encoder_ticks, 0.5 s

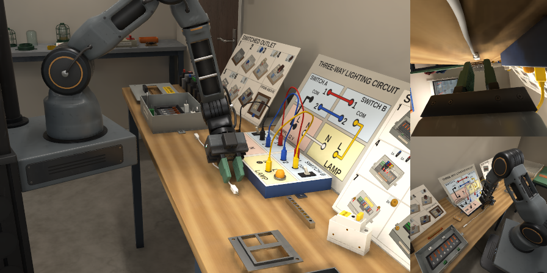R joints 26 45 121 -86 49 -19, 338 -298 37, -24 -73 -64, 95 -31 0, 23. Torso joints 564. Base. Camera -266 -1045 492, 54 77 -35, 82 -57 1
2349,2555,3429,1070,2611,1834,23,564,0,0,2048

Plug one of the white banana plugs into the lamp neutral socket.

2362,2591,3412,1040,2606,1859,23,564,0,0,2048
